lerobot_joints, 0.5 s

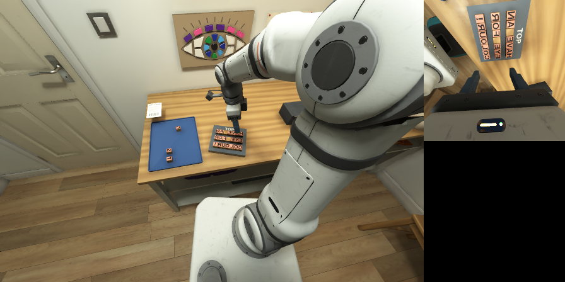R joints -17 4 121 -16 62 -57, 428 58 166, -3 -26 -96, 99 -14 0, 68. Torso joints 397. Camera -3 153 620, 59 2 -80, 3 -100 0
{"j1.pos": -17.2, "j2.pos": 4.5, "j3.pos": 120.6, "j4.pos": -15.8, "j5.pos": 62.3, "j6.pos": -56.6, "grip.pos": 62, "t1.pos": 397.3}

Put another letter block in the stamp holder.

{"j1.pos": -17.5, "j2.pos": 4.5, "j3.pos": 119.2, "j4.pos": -15.6, "j5.pos": 63.7, "j6.pos": -56.8, "grip.pos": 100, "t1.pos": 397.3}
